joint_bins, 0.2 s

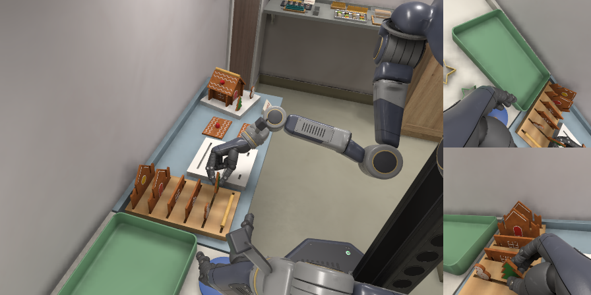R joints -79 41 88 96 5 -59 1, 528 39 79, 13 71 -69, 98 -17 1, 2, tips 15 37 124, 24 54 125, 6 54 126, -10 42 57, -22 41 51. L joints 85 73 -78 91 105 -69 69, 491 316 225, 13 -92 -37, -66 -36 66, 96, tips 15 12 123, 21 -106 124, 4 -106 125, -13 -107 122, -28 -104 102. Torso joints 574. Base. Camera 492 633 722, 4 -75 -66, -99 -10 5

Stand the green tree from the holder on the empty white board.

110 111 148 151 152 121 125 0 128 128 128 128 128 128 128 128 128 128 129 127 128 128 128 128 128 128 128 128 128 128 255 128 128 128 128 128 128 128 128 128 128 128 128 128 128 128 128 128 128 128
